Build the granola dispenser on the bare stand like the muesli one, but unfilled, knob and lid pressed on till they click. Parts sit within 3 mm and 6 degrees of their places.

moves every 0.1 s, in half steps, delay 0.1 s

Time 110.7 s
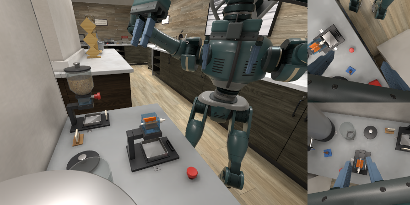C526 R489506358468590472435500576038e483490436 L556522353499600500589500454110e627486337

R448558519496506505540
R432574522496508507537
R422584525495510509500
R418588526495510509500
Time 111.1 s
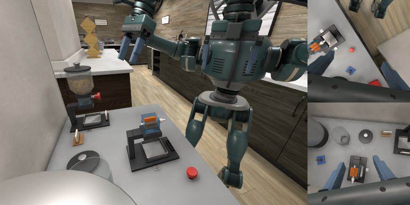C526 R475522363461588472440499580074e478500446 L555522353499600500589500454110e627486337

R419586529493510508500
R417590530493510510500
R419590529494510511500
R420590527494510511500
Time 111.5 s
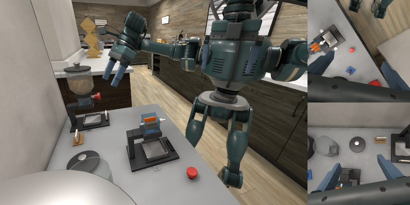C526 R457541369453583471446499584084e475511458 L555522353499600500589500454110e627486337

R420590527494510511500
R419592529494512511500e502526532
R422590525493512508500e502522526
R424590526493510508500e502522520
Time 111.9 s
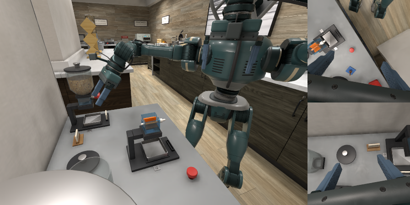C526 R439561375444578472454499589084e475518465 L555522353499600500589500454110e627486337

R426594527494510511500e501520511
R429596525494510511500
R436594523495508509500
R446586518496508507500
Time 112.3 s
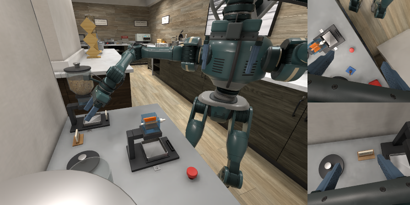C526 R424582380437573473460499592084e475523466 L555522353500600500589500454110e627486337

R460566512496506505500
R475546507497504503500
R489524503
R497508501
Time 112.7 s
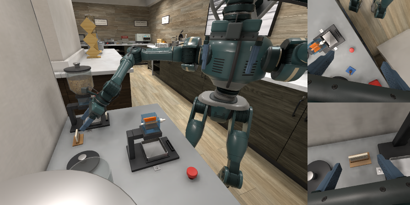C526 R418593382434571474463500593084e475525463 L555522353500600500589500454110e627486337

hold
hold
R492510491
R486522485
R482530486
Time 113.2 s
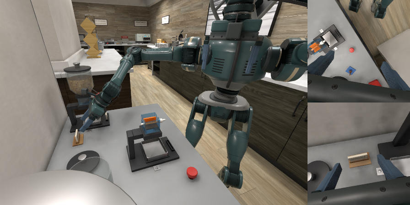C526 R417595381434571474463500593084e474526460 L556522353500600500589500454110e627486337

R478530489
R480530491e498504472
R480528491
R482524490
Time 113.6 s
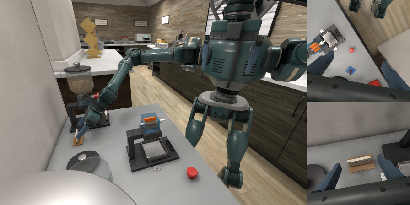C526 R412602379435571474463500593084e474528454 L555523353500600500589500454110e627486337

R485524493
R490514497
hold
hold
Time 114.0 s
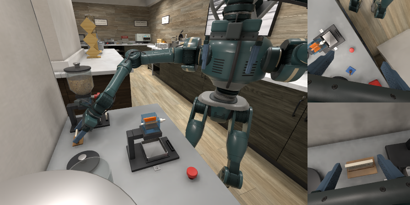C526 R409606378435571474463500593084e474529451 L555522353500600500589500454110e627486337

R500498500499500502460
R500498500500500500460
R500500500500500500460
R500500500500500500460
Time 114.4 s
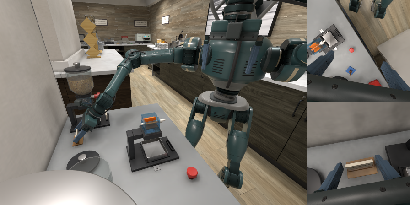C526 R410605378434571474463500593067e474529451 L555522353500600500589500454110e627486337

R500500500500500500460
R500500500500500500490
R500500500500500500490
R500500500500500500490
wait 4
R500480500
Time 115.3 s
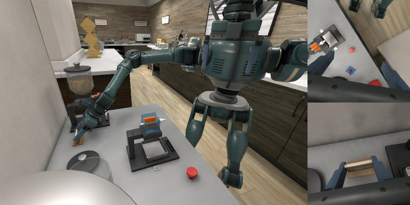C526 R409605378434571474463500593057e474529451 L555522353500600500589500454110e627486337

R504460501
R527442500
R553434498
R574428499
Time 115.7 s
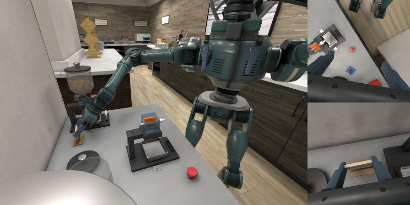C526 R414596378434571474463500593057e474526457 L555522353500600500589500454110e627486337

R587426499500502500500
R594426497e506482527
R599430494e505480516
R601432493501502498500
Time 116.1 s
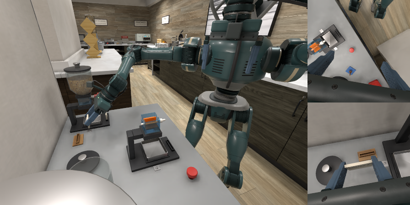C526 R432580377434570474463500593057e475522464 L555522353500600500589500454110e627486337

R603436493
R604440491
R606444492502502501500
R609448489
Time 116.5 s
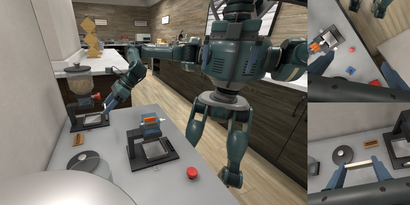C526 R455566376434571475464500593057e475519462 L555522353500600500589500454110e627486337

R611452488500502500500e498470442
R614460486e499468430
R616468487501502498500e507468414
R618480486e513468401
